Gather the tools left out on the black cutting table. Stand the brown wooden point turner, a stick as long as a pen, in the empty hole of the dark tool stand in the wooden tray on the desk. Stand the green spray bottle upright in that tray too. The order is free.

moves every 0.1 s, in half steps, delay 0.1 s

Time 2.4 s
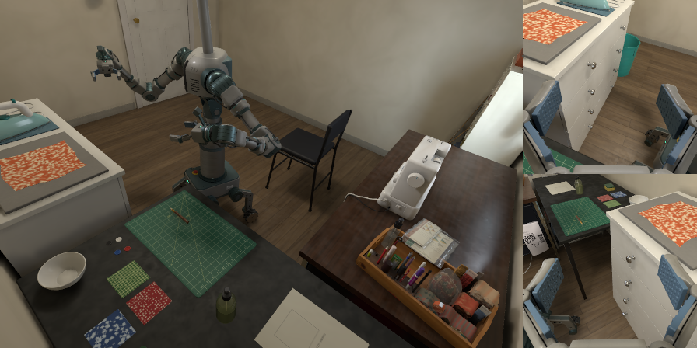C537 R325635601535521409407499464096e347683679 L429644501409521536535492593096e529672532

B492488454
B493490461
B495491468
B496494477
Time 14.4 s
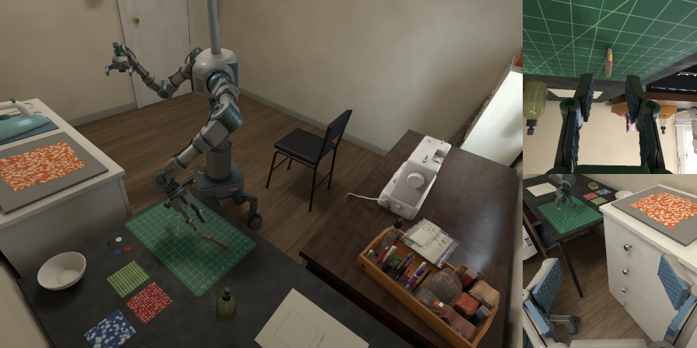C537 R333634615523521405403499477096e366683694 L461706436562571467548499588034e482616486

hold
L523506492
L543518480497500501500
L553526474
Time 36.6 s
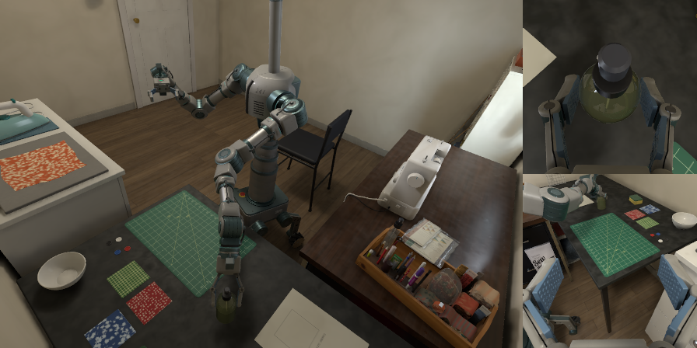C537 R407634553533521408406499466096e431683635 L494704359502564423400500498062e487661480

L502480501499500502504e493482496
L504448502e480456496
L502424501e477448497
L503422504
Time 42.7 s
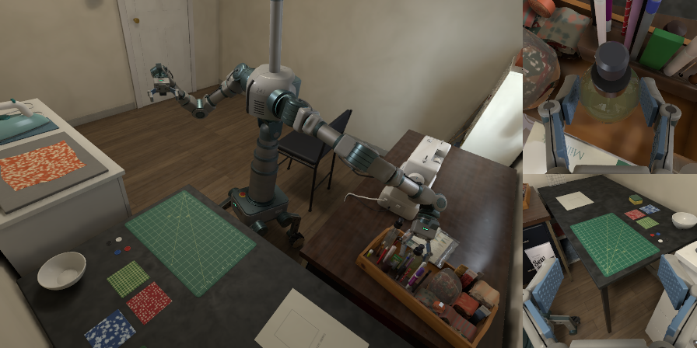C537 R407634553533521408406499466096e431683635 L655695400462564433413501550065e605630457

L499496502
L500484504
L502464508
L505440512
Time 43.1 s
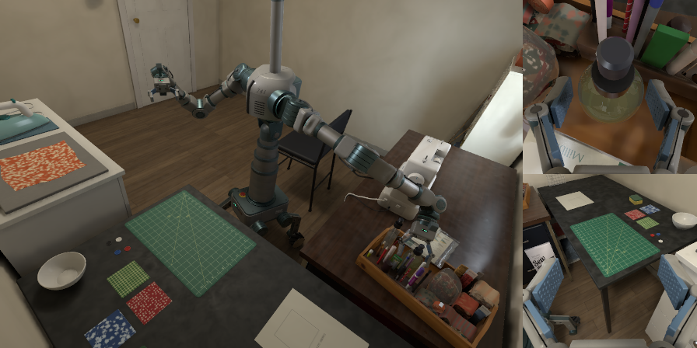C537 R407634552533521408406499466096e431683635 L655695399462565434413501550077e604630457

L508414515
L509398516
L508392518
L508394518
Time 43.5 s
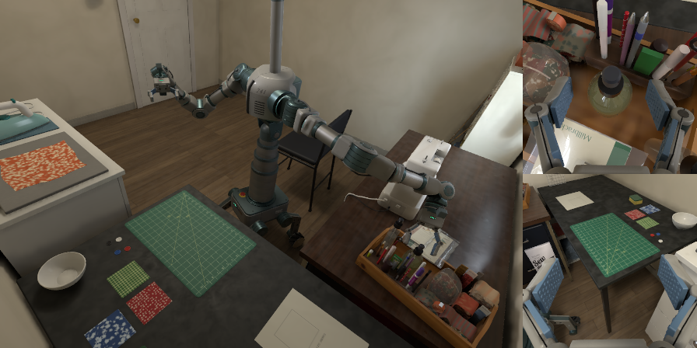C537 R407634553533521408406499466096e431683635 L656679402463565434413501550077e600626454

L508392518
L509402516
L509424514
L504452509
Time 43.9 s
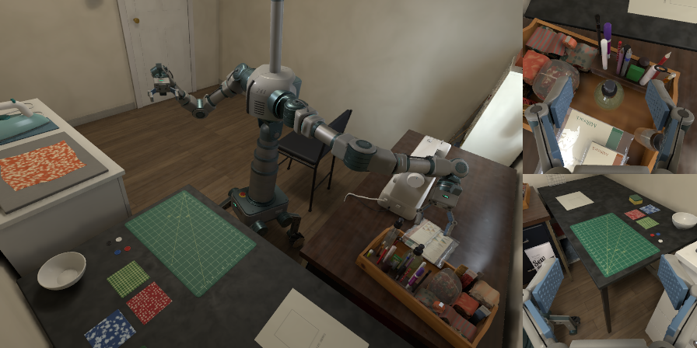C537 R407634553533521408406499466096e431683635 L658657405463566434413501550077e600624453

L502478505
hold
hold
hold
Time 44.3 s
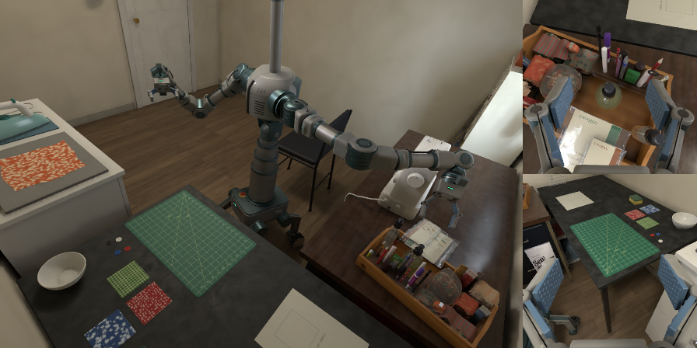C537 R407634553533521408406499466096e431683635 L658652406462565434413501550077e600623454

hold
hold
hold
hold
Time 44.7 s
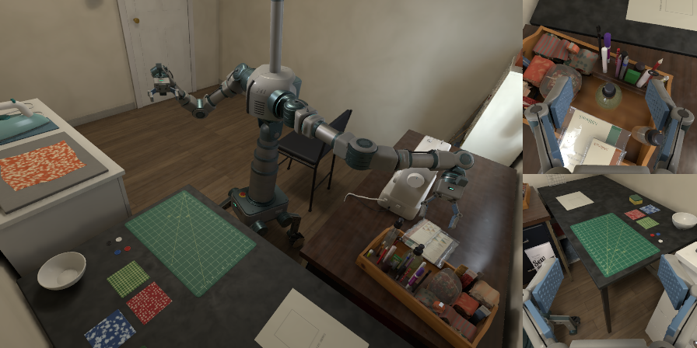C537 R407634553533521408406499466096e431683635 L658652406462565434413501550077e601623454

hold
hold
hold
hold
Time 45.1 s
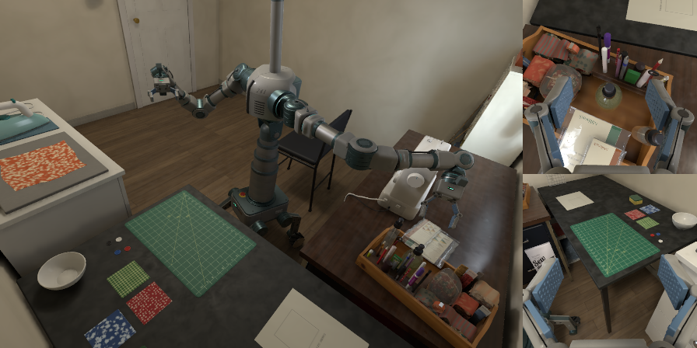C537 R407634553533521408406499466096e431683635 L658652406462565434413501550077e601623454

done
